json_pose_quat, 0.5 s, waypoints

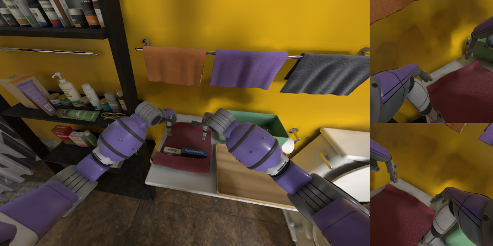R 599 -15 81, 12 13 -98, 99 0 12, 96, tips 15 -9 124, 23 101 126, 7 103 125, -10 40 66. L 599 146 81, 12 -13 -98, -99 0 -12, 96, tips 15 9 124, 23 -99 126, 7 -103 125, -10 -40 66. Base. Head 9 45. Camera 174 13 533, 70 11 -70, 16 -99 0
{"right": {"position": [0.599, -0.015, 0.081], "rotation": [0.001, -0.700, -0.708, -0.088], "gripper": 0.096, "thumb": [0.015, -0.009, 0.124], "index": [0.023, 0.101, 0.126], "middle": [0.007, 0.103, 0.125], "ring": [-0.010, 0.040, 0.066]}, "left": {"position": [0.599, 0.146, 0.081], "rotation": [0.004, 0.702, -0.707, 0.088], "gripper": 0.096, "thumb": [0.015, 0.009, 0.124], "index": [0.023, -0.099, 0.126], "middle": [0.007, -0.103, 0.125], "ring": [-0.010, -0.040, 0.066]}, "base": [0.000, 0.000, 0.000], "head": [0.161, 0.779]}

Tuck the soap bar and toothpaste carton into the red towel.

{"right": {"position": [0.497, 0.009, 0.074], "rotation": [0.055, -0.701, -0.705, -0.095], "index": [0.023, 0.103, 0.126]}, "left": {"position": [0.496, 0.129, 0.074], "rotation": [0.054, 0.701, -0.705, 0.096], "thumb": [0.015, 0.010, 0.123], "index": [0.024, -0.103, 0.125], "ring": [-0.010, -0.040, 0.065]}, "head": [0.163, 0.779]}
